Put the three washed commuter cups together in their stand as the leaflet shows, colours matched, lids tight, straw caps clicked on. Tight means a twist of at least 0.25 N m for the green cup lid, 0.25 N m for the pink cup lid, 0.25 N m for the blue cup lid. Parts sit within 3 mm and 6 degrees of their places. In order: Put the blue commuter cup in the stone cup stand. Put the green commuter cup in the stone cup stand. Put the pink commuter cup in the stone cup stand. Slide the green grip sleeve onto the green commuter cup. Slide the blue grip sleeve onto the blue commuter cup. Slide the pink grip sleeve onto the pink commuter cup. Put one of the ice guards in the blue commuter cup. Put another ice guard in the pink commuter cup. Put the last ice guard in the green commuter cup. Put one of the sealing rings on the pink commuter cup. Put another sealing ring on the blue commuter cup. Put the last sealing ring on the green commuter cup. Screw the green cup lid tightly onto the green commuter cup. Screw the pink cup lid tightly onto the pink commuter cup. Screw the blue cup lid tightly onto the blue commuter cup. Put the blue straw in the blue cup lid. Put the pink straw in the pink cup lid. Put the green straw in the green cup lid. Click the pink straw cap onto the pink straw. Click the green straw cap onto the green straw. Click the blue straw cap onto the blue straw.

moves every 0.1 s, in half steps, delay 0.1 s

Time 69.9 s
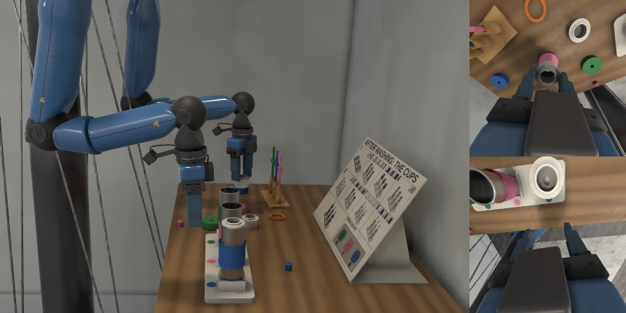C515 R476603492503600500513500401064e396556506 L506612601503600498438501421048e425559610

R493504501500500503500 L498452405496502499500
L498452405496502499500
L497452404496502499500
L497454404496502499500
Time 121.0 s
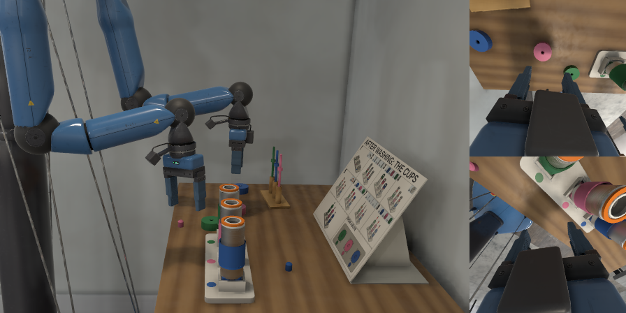C515 R471611533508600495584491447077e392560511 L503608606500600499491499400064e424558614

R506532599503474506500 L500502508
R516532597503474506500
R523534596501474504500
R532536593501474504500
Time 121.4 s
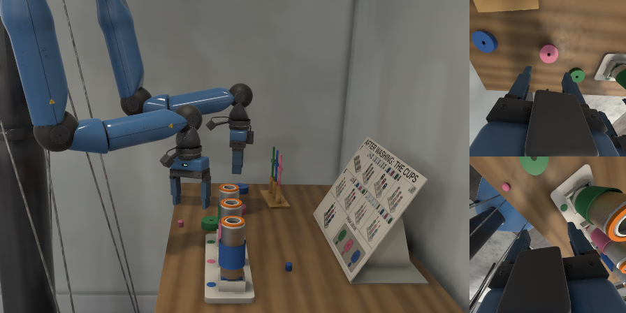C515 R473618554504600497593495465077e403558518 L503609608500600500492500400064e424558614

R540538587503474506500
R543538579504472504500
R541540569504474504500
R529540548503478503500
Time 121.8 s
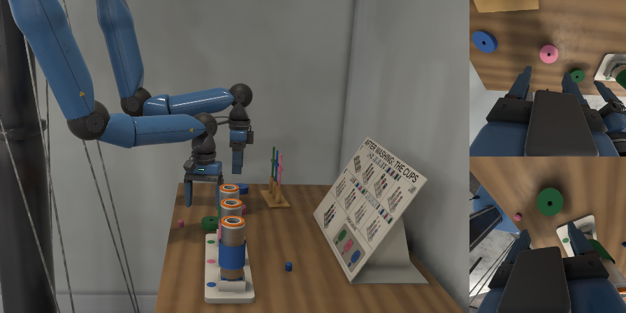C515 R481627573501600499599499485077e418552531 L503609608500600500492500400064e424558614

R517536525503482500500
R509522508503490500500
hold
hold
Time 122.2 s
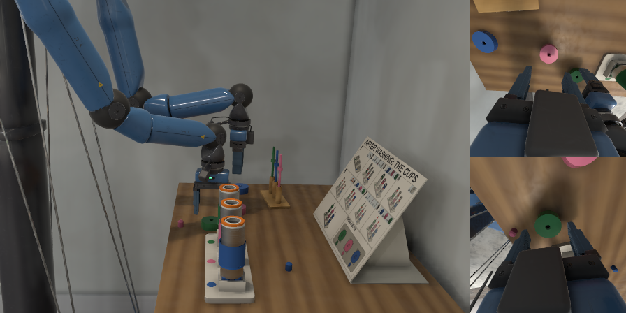C515 R485634578500600500600500496077e423549534 L503609608500600500492500400064e424558614

R500500500
R500504500
R500520500
R500538500
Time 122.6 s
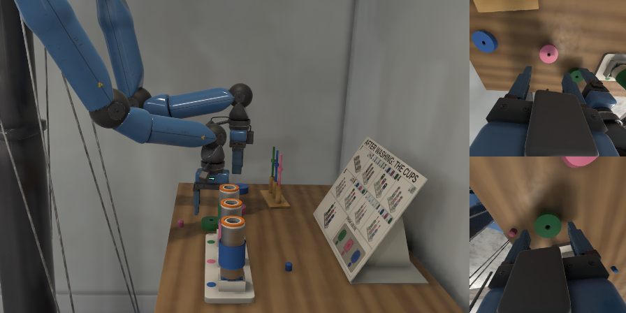C515 R485635578500600500600500495077e424549535 L503609608500600500492500400064e424558614

R500542500
R499536499
R500520500
R500506500
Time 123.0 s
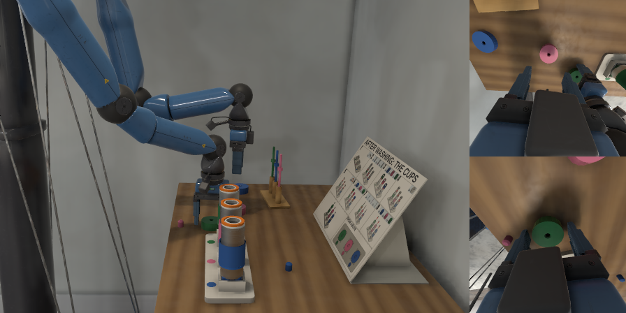C515 R485643578500600500600500495077e428546537 L503609608500600500492500400064e424558614

hold
R497500500500500500471
hold
hold
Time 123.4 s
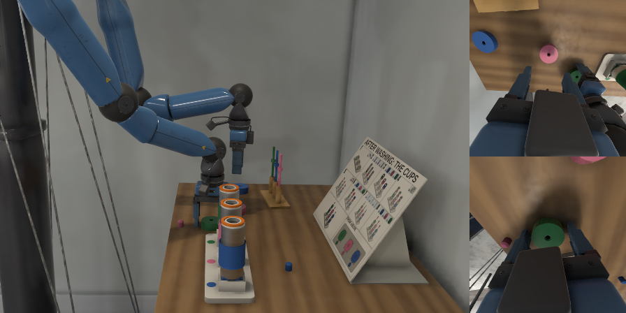C515 R485643578500600500600500495077e428546537 L503609608500600500492500400064e424558614

hold
hold
hold
R500496500
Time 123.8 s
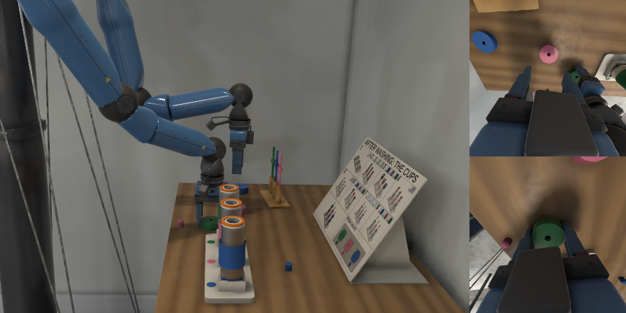C515 R485644578500600500600500495059e428546537 L503609608500600500492500400064e424558614

R500484500
R500472500
R500462500
R499460499
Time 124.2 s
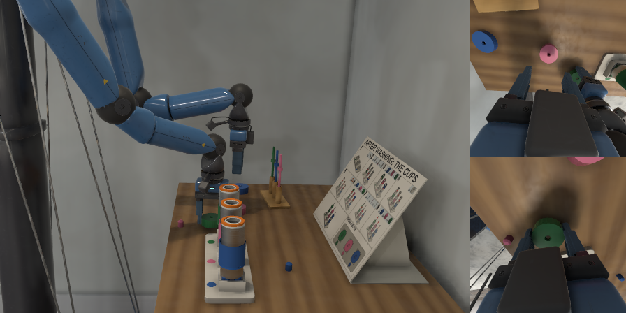C515 R485639578500600500600500495059e425548535 L503609608500600500492500400064e424558614

R499474499
hold
hold
R501500501
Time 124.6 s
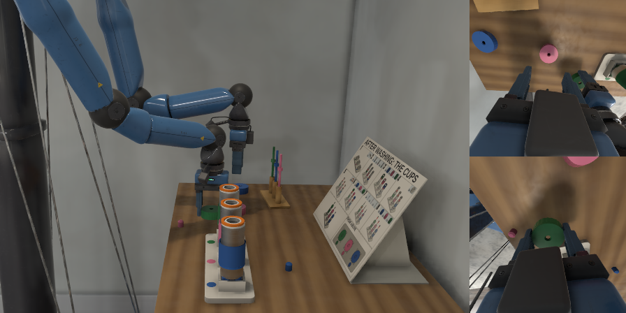C515 R484635578500600500600500495059e423549534 L503609608500600500492500400064e424558614

R501496499500498500500 L500504500500498500513
R504478490500492500500 L500520500500492500500
R506456480500486500500 L500540500500484500500
R507436473500480500500 L499558499500478500500
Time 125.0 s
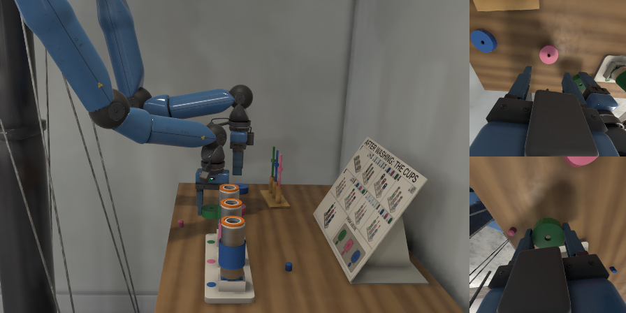C515 R485631576500600500600500500059e422550532 L503612608500600500496500400064e424558614

R510422470500476500500 L499566499500476500500
R511414469499474501500 L500568500499476499500
R513412470499472501500 L500562500499478499500
R514414466499472501500 L500550500500484500500
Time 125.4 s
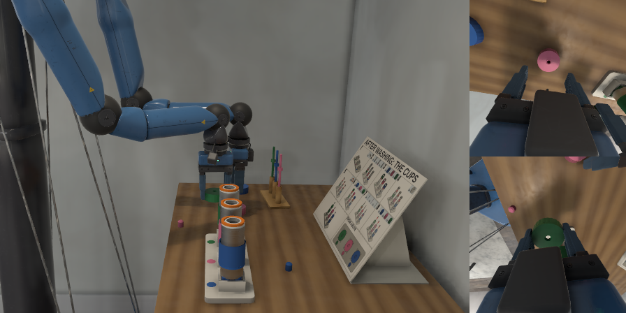C515 R487616571500600501599500516059e419552528 L503625608500600500512500401077e424558614

R517416460499472501500 L499538499501488499500
R521426448500470500500 L499520499501494499500
R526440436500468500500
R529464428499470501500
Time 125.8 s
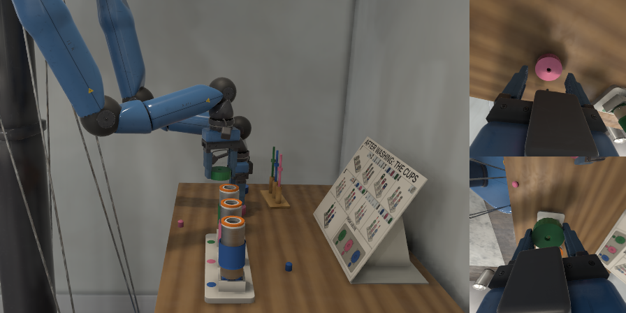C515 R491598562500600501593500537059e420552526 L503634608500600500522500402077e425558614

R529484431497472500500
R519506449499478499500
R511520472500484500500
R504518487500490500500
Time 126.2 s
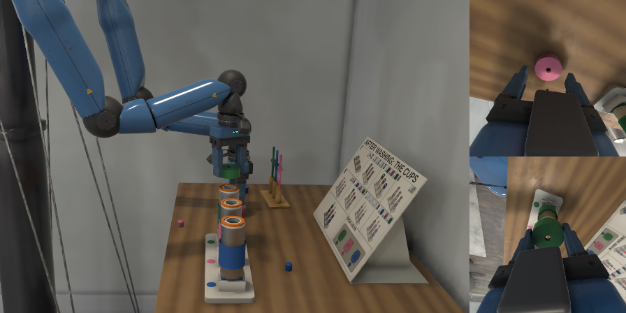C515 R497595547500600500582500557059e423552521 L503633608500600500522500402077e425558614

hold
hold
hold
hold
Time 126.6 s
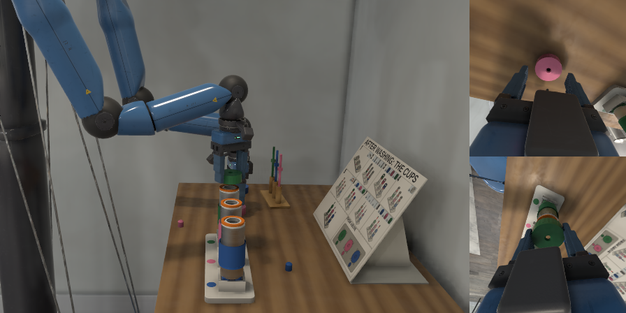C515 R497596546500600500581500559059e423552521 L503633608500600500522500402077e425558614

R499510501499500499500 L501512499
R499520501 L503526497
R499522501 L500534497
R500520500 L501534499
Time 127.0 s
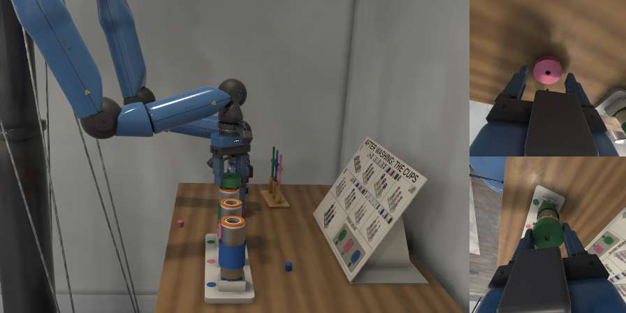C515 R497600546500600499581500559059e422553521 L503638607500600500522500402077e427558614

R500520500 L500528500
R500518500 L500520500
R500510500 L499512501
hold
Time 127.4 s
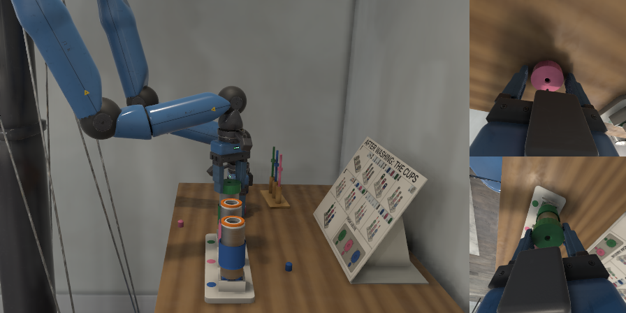C515 R497603546500600500581500559059e422553521 L504643607500600500522500402077e429557613

hold
L500498500500500500471
hold
hold
hold
